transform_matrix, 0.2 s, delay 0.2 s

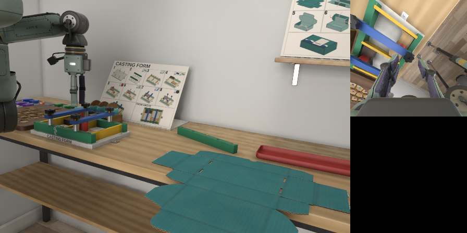R 494 -30 1000, 0 0 -100, -84 -55 0, 48. Base. Camera -202 -747 1173, 87 44 -22, 46 -89 6
matrix: 0.550 -0.835 -0.003 0.494 -0.835 -0.550 -0.002 -0.030 0.000 0.004 -1.000 1.000; gripper: 0.048
base: 0.000 0.000 0.000

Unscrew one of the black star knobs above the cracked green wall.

matrix: 0.777 -0.629 -0.002 0.491 -0.629 -0.777 -0.001 -0.028 -0.001 0.002 -1.000 0.961
